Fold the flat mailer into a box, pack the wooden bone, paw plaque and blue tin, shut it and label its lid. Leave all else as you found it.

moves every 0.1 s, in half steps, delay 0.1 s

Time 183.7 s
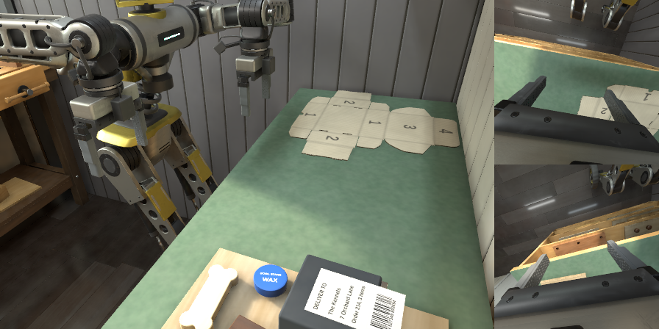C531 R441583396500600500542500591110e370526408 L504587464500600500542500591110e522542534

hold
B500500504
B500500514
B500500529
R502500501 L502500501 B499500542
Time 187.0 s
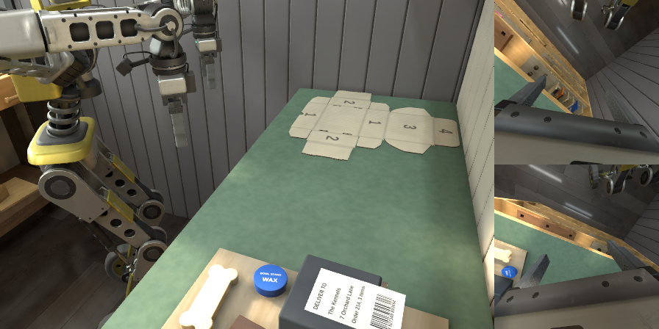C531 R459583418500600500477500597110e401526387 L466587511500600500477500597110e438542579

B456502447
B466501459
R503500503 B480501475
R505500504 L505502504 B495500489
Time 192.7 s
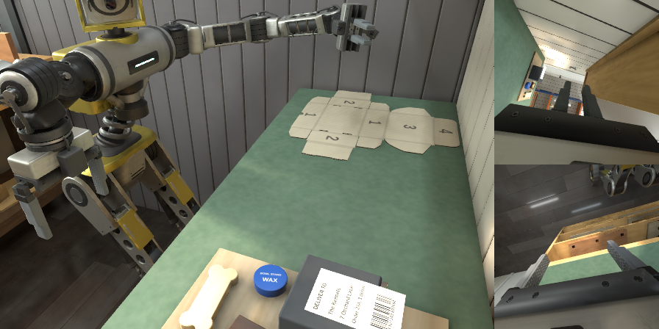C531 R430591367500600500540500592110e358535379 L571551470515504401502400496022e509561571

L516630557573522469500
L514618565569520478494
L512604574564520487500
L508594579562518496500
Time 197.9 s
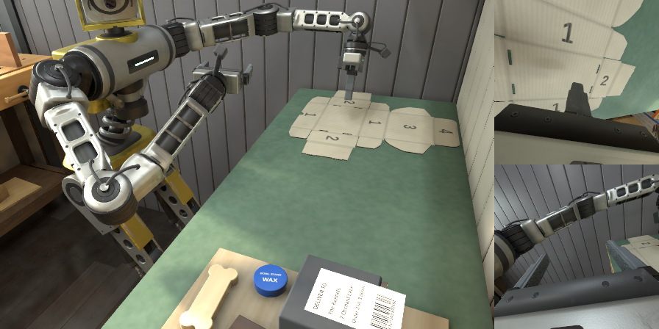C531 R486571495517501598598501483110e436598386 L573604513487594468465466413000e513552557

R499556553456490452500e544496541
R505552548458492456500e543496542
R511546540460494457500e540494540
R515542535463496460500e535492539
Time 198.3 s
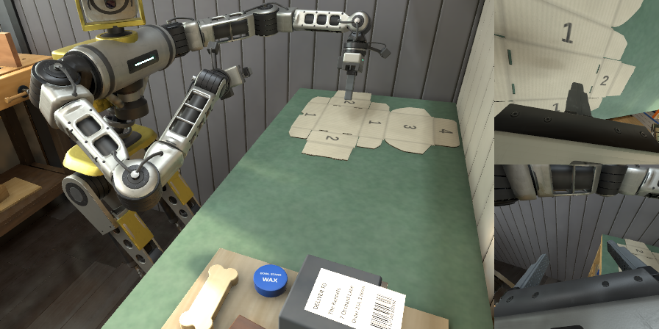C531 R486583507515527595592462496110e447597395 L573604513487594468465466413000e513552557

R519536531467498461500e531492538
R521528525469498462500e528492535
R522522520469500465500e527492537
R523518519472502467500e524492534
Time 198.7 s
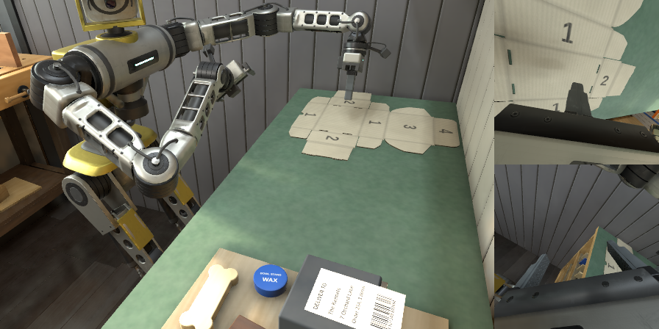C531 R491590513524545586577437511110e454596403 L573604513487594468465466413000e513552557

R523512516477502471500e521492532
R522508515480502474500e517492529
R518504512480504477500e516492528
R517502511484504479500e514492524
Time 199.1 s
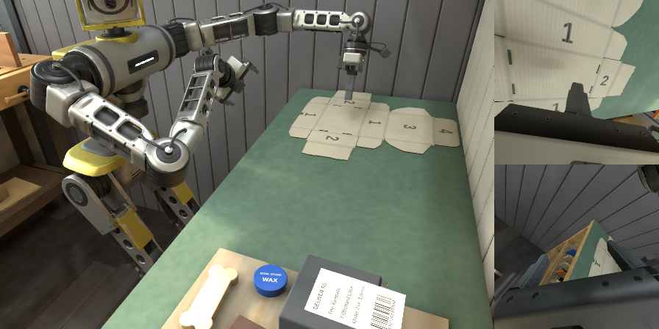C531 R495593517536553577562425523110e458594411 L573604513487594468465466413000e513552557

R517500508487502482500e511494519
R513498506488502486500e507496516
R509498505492502488500
R507500503495502491500
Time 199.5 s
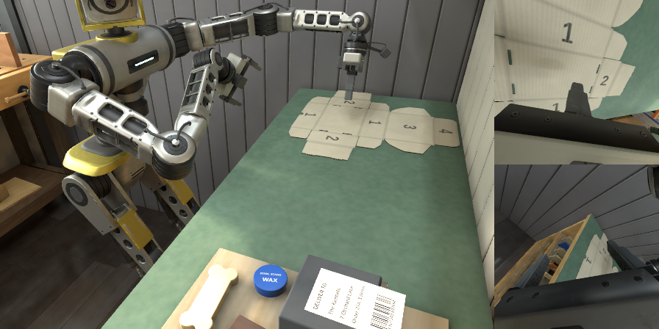C531 R499593519545555571552420529110e461593415 L573604513487594468465466413000e513552557

R503500503497502495500
R502498501
hold
hold
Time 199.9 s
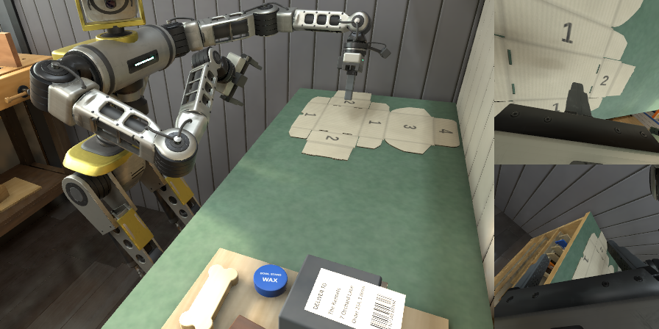C531 R500592519548555569549419531110e462592416 L573604513487594468465466413000e513552557

hold
Re494518511
Re484544526
Re477558538
Re475558544
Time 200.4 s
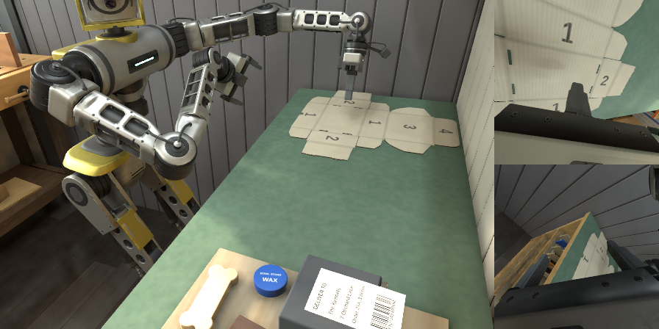C531 R500592519547555569549419531110e460596419 L573604513487594468465466413000e513552557

Re472554547
Re470548550
Re467544553
Re470538550
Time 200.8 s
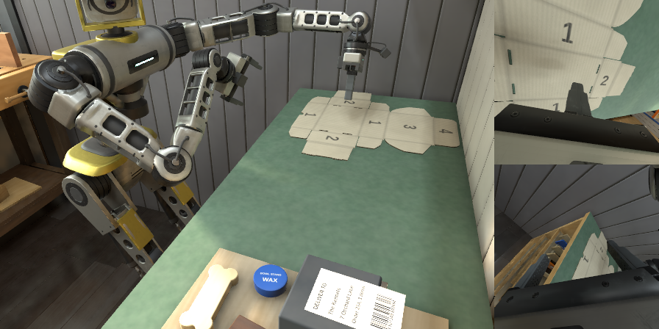C531 R500592519547555569549419531110e454608429 L573604513487594468465466413000e513552557

hold
hold
hold
R508532499516500493485e469528462 L500542500
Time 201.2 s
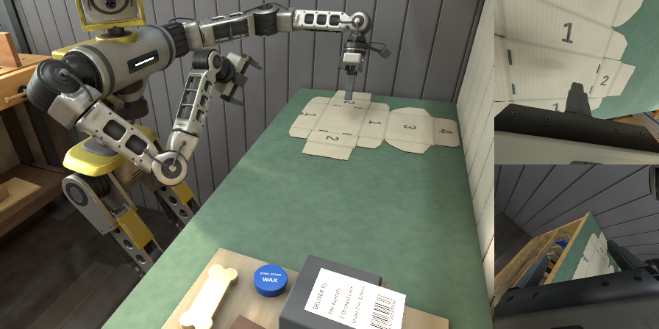C531 R500592519547555569549419531110e450613436 L573604513487594468465466413000e513552557

R515564497535498485471e427558441 L500582500
R518578494542498483500e405566449 L502582501
R517576495542500483485e410550461 L499558502
R514574498542500483500 L499534502
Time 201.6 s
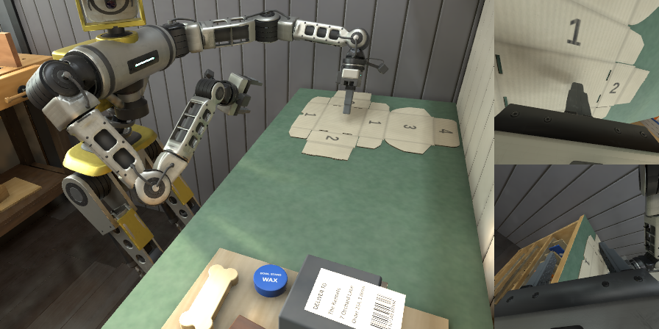C531 R502604519551535579542410513081e437623427 L573617513487594468465466413000e514558557

R514568496539500483500 L500518500
R512542492526502490500 L492512504
R511514493 L478512508
L453512516
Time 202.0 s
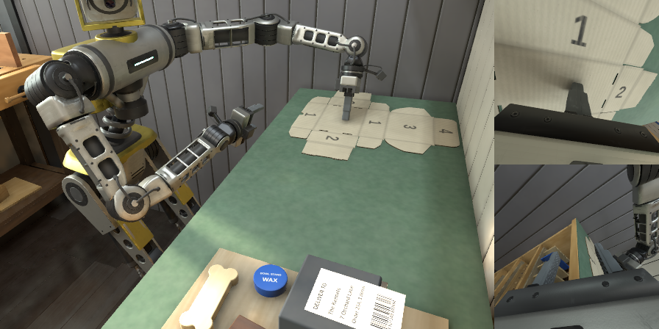C531 R505617518553507584532406488066e428626418 L573621513488594468464466413000e514560559

L433512523
L422512524
L419512524
L419512527e463494562
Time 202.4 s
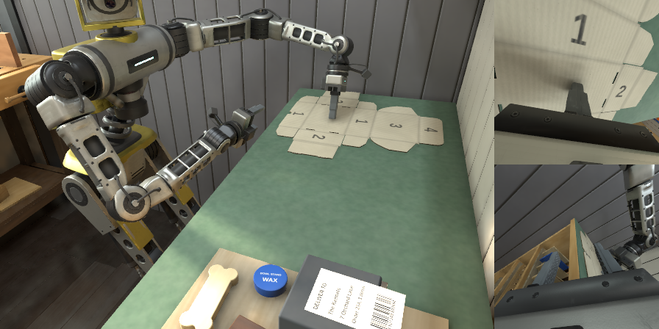C531 R505618518553506584531406487066e429625418 L561620516489594467464466413000e508558573

L420512526502500504500
L420512526
L423512525
R500500500 L447512519
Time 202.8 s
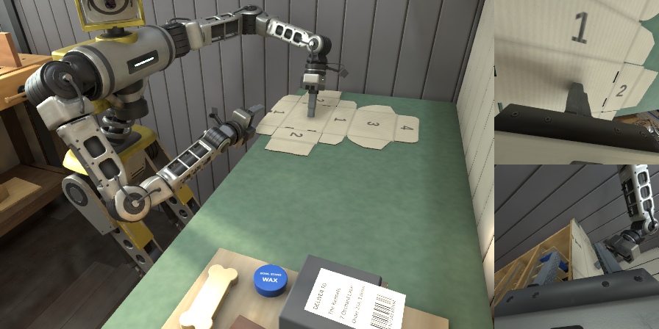C531 R505617518553506584531406487066e429626418 L545620521489594468464466413000e498557587

hold
hold
hold
R497500500500500500484
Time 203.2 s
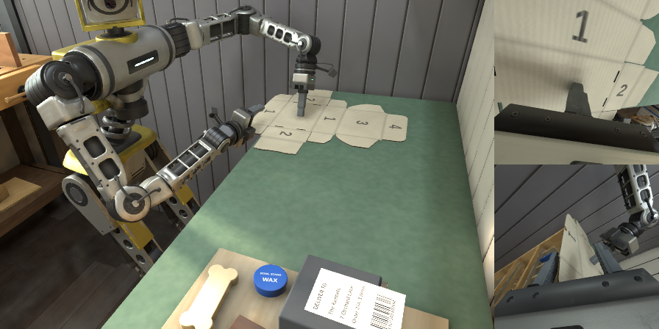C531 R505617518553506584531406487066e429626418 L539621523489594468465466413000e495558591

R494500498500500500460
R496500499500500500460
R500498500500500500474
hold
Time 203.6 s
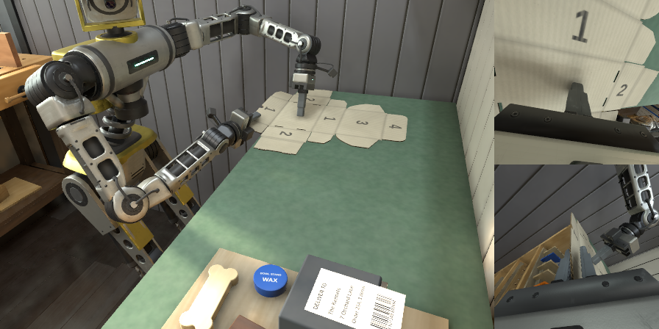C531 R504618518553507584532406488004e428626418 L539621523488594468465466413000e495558591

hold
hold
L502488510490498512510
R499498494 L509464518478496524500
R489488473 L516446521471494526500
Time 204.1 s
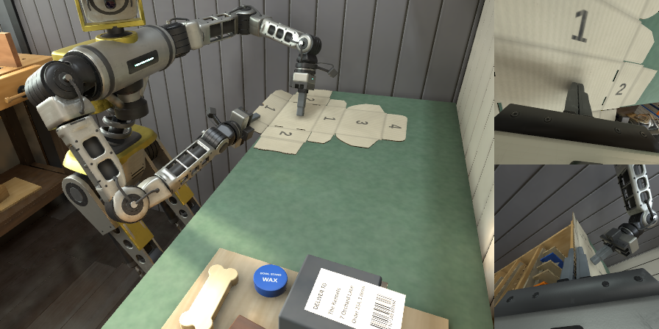C531 R504617518553506584531406488003e428626418 L539619523485592465467462414010e495558591

R477476448 L517434517469494526506
R472472439 L517432517467496528500
R473470437500500503500 L518434512467496528506
R469464427502500504500 L519442492467494528500
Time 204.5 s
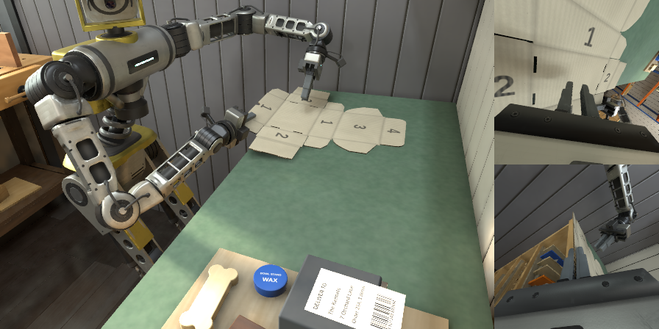C531 R500613508553507585531406488003e424625410 L543606528469577444481437425016e495558591

R464456414 L519452469467494528505
R460454406 L519470448467494528500e534508458
R458452405502500501500 L515488437467494528506
R458450405 L511496432467494528500
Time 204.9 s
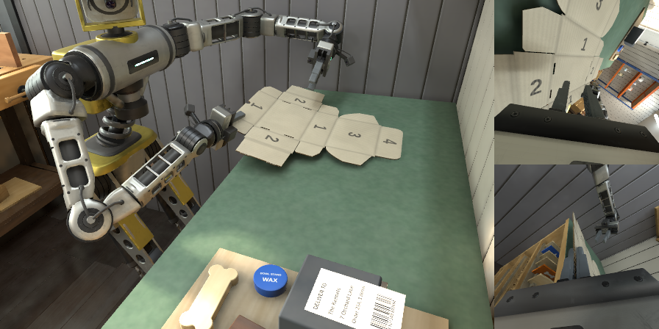C531 R492604490553507585533407487003e415618392 L547596522458552425499418443027e501559584

R460450403502500501500 L512498430467494528506
R460452403 L512498430467492528500
R463452406502502501500 L511498432467492528505
R463454411 L511498435469494526500
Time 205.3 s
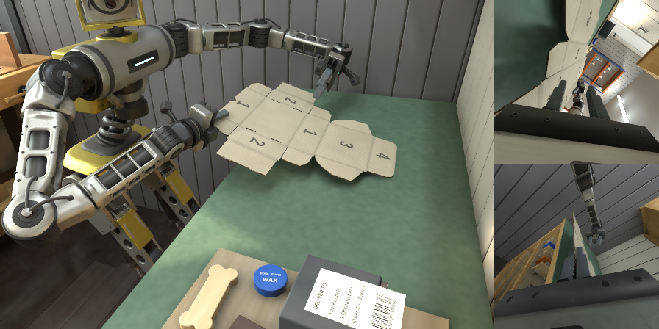C531 R483593468553508585535407487003e401600374 L550595507454522414520408466039e507567574

R464458417500500500500 L509500435471494523500
R471464428 L498514439483496515500
R475468439 L487528443
R478470441503502500500 L481534444
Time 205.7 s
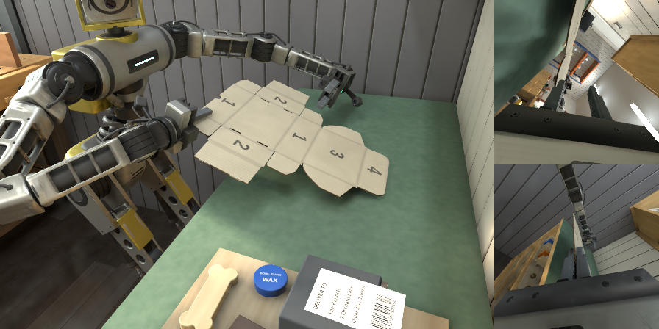C531 R475584450552508585536408487003e384589369 L551596493456497410537408485044e510576564

R480474448 L481532447
R489484468 L488520467
R499494489
hold
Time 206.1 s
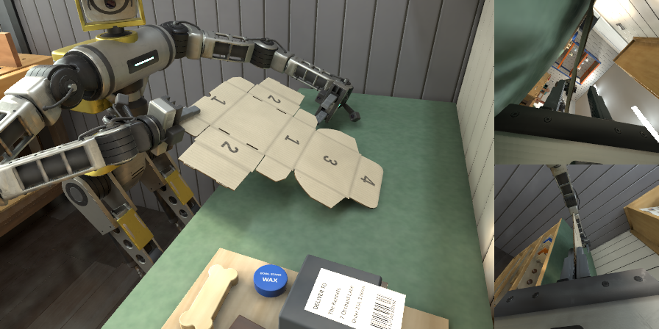C531 R471579440553508584537408486003e374581369 L547602482456497410537408485044e511579560

L500500500
L496500492
L478498454e504492495
L457496414e506492489
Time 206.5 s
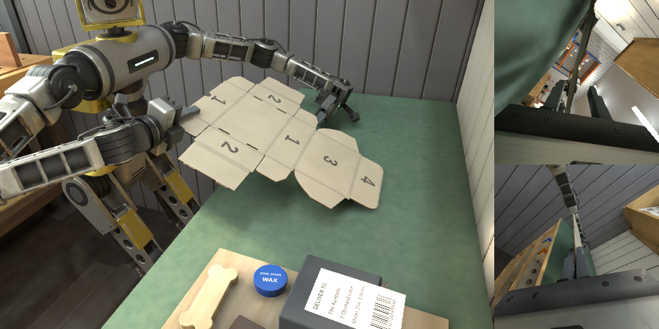C531 R471578440553508584536408486003e374581369 L547602481456497410537408485044e511579561

L451496404e507500482
L458498418500500500482e505506478
L475498449e504500485
L487498474500500500460
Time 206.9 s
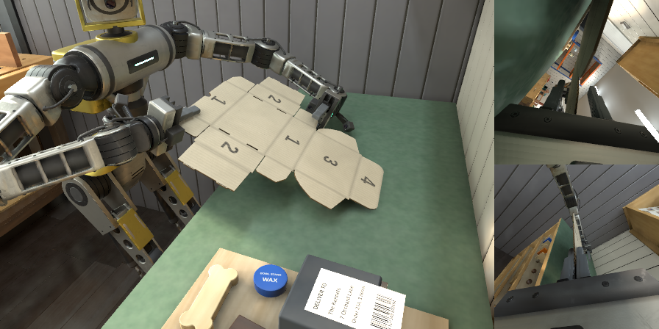C531 R471578440553508584536408485003e374581369 L538601462456497410537408485044e512578557

L496498492500500500474
hold
hold
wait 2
R507502501504500511500 L510494498491500480500
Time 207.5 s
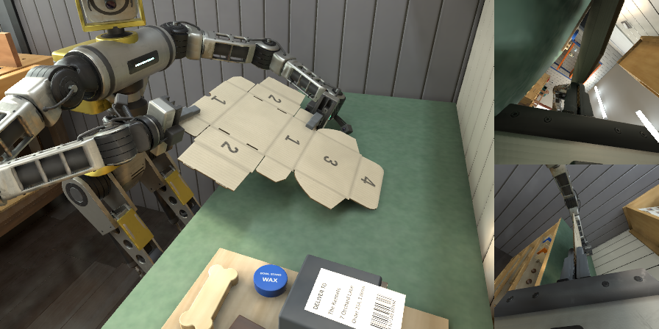C531 R471578440553508584536408485003e374581369 L536601459456497410537408485002e512578556

R516506500510500523500 L519486495483500458500
R523508500513500531500 L524482496480500445500
R524510502515500535500 L522480498475502439500
R527518501517500537500 L520484498473502435500
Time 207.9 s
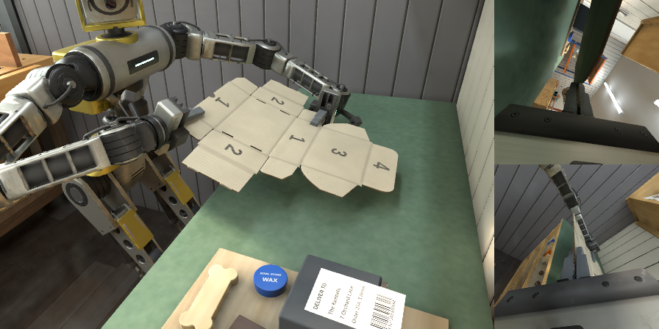C531 R474579440552511585550415480003e378582368 L540599459455499411511401495002e513578553

R528528500517502539500 L517492498473502435500
R531538499517502539500 L513502500472502436500
R532546498515500538500 L509512502472502436500
R532550498515502538500 L505518504473502435500e497506500
